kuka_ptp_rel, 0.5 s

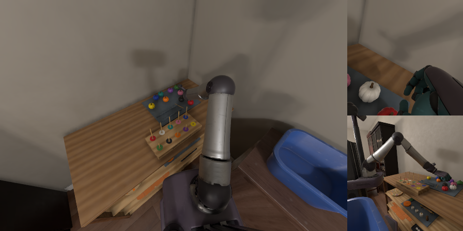R joints 16 55 18 80 73 -37 -44, 750 -130 102, 39 -5 -92, 56 -78 28, 2, tips 18 34 107, 18 59 108, 6 43 74, -10 40 66, -22 39 60. Torso joints 639. Base. Head -8 50. Camera 19 142 760, 63 -9 -77, -14 -99 0

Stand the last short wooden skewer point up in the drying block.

PTP_REL {A1 -1.60, A2 5.39, A3 6.93, A4 -4.40, A5 14.90, A6 -2.82, A7 -20.00}
GRIP(1.7)
